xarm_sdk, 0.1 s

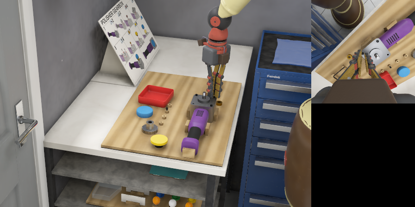R 476 -122 97, 0 0 -100, 67 74 0, 9. Base. Camera 385 1549 943, 15 -87 -48, -98 -19 2
arm.set_servo_cartesian([476.1, -121.9, 96.7, 179.8, -0.1, 138.0])
arm.set_gripper_position(61)
base.move(0.0, 0.0, 0.0)

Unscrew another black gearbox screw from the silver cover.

arm.set_servo_cartesian([476.1, -121.4, 95.7, 179.8, -0.2, 137.9])
arm.set_gripper_position(137)
base.move(0.1, 0.0, 0.0)
